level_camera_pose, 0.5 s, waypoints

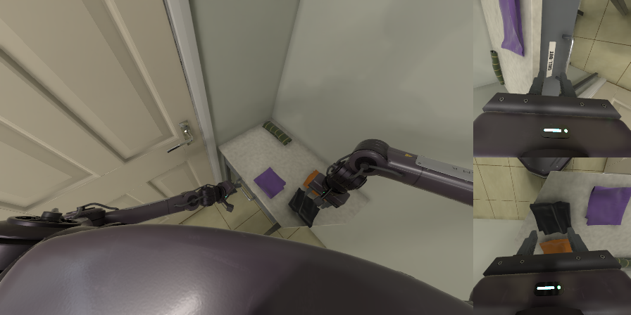R 306 601 194, -1 100 0, -68 0 73, 61. L 0 765 302, 58 69 44, -54 73 -43, 31. Base. Head 9 57. Camera 1557, 0 84 54, 100 0 0
R576650299499600500432500573061 L500691326558569544446573457031 B500500500 E500500

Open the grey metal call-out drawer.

R577667298500600500432500573061 L502711327559568543445573460031
